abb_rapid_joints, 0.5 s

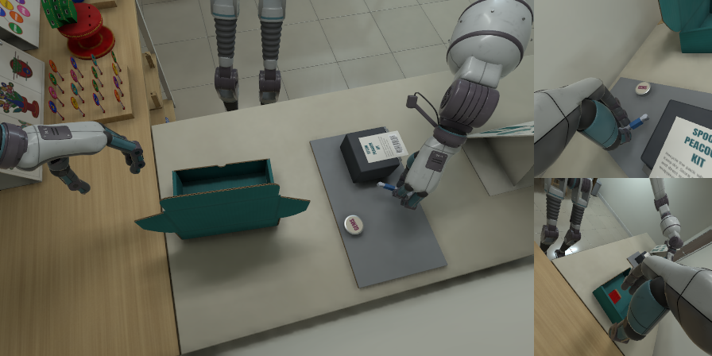R joints 93 37 -83 61 122 -87 -107, 788 -223 1056, 14 10 -99, -57 82 1, 77, tips 21 9 153, 29 106 155, 6 107 154. L joints 55 63 -56 90 66 -44 7, 726 434 894, 1 0 -100, -95 30 -1, 7, tips 22 -41 153, 30 -66 154, 6 -71 155. Torso joints 546. Base. Camera 1036 75 1633, -40 2 -92, -4 100 4
T_ROB_R: MoveAbsJ [93.1,37.0,-83.4,60.6,121.8,-87.4,-106.7], vmax, fine, tool0;
T_ROB_R: g_MoveTo 77.4;
T_ROB_R: Set_thumb [21.4,8.8,153.4];
T_ROB_R: Set_index [29.5,106.5,154.8];
T_ROB_R: Set_middle [5.6,106.7,154.4];
T_ROB_L: MoveAbsJ [55.1,62.7,-55.5,89.8,66.1,-44.1,6.7], vmax, fine, tool0;
T_ROB_L: g_MoveTo 6.8;
T_ROB_L: Set_thumb [22.4,-41.4,153.1];
T_ROB_L: Set_index [30.0,-66.0,154.2];
T_ROB_L: Set_middle [5.6,-71.2,155.1];
Set_torso [546.3];
Set_base [0.0,0.0,0.0];

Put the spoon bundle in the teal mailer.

T_ROB_R: Set_thumb [21.4,8.9,153.4];
T_ROB_R: Set_middle [5.6,106.8,154.3];
T_ROB_L: MoveAbsJ [57.1,64.4,-53.9,92.6,67.7,-48.1,7.3], vmax, fine, tool0;
T_ROB_L: g_MoveTo 0.0;
T_ROB_L: Set_thumb [22.2,-51.0,150.6];
T_ROB_L: Set_index [29.1,-61.0,152.2];
T_ROB_L: Set_middle [6.5,-64.1,152.1];
Set_base [-0.1,0.1,0.0];
